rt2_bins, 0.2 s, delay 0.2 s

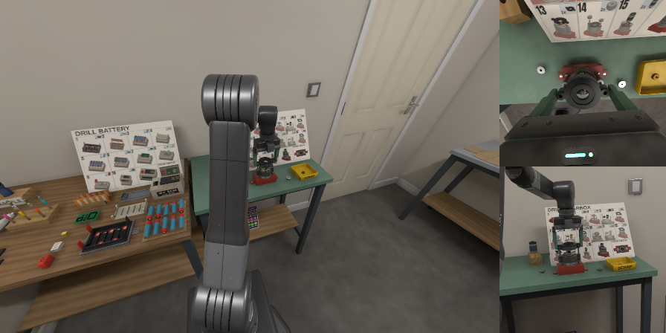R 535 -266 970, 0 0 -100, 9 -100 0, 96. Base. Camera -84 -23 1427, 78 -21 -59, -26 -97 0

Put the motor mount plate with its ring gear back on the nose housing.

0 128 127 126 128 128 122 55 128 128 128
